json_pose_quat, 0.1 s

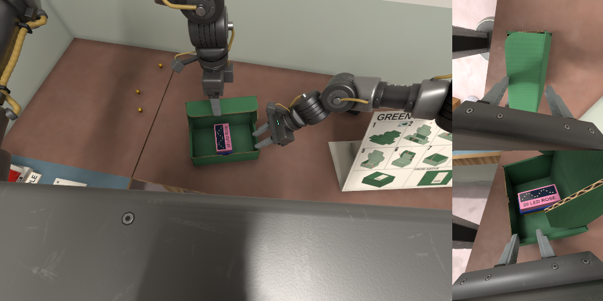R 445 -84 91, -11 61 -78, 98 18 0, 36. L 482 49 247, -10 -6 -99, 100 -1 -10, 75. Base. Camera 106 3 742, 41 3 -91, 6 -100 0
{"right": {"position": [0.445, -0.084, 0.091], "rotation": [0.252, -0.606, -0.724, -0.213], "gripper": 0.036}, "left": {"position": [0.482, 0.049, 0.247], "rotation": [0.012, -0.710, -0.702, 0.056], "gripper": 0.075}, "base": [0.000, 0.000, 0.000]}

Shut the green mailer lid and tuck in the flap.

{"right": {"position": [0.443, -0.082, 0.080], "rotation": [0.250, -0.608, -0.724, -0.208]}, "left": {"position": [0.473, 0.054, 0.218], "rotation": [0.001, -0.665, -0.743, 0.081], "gripper": 0.082}}
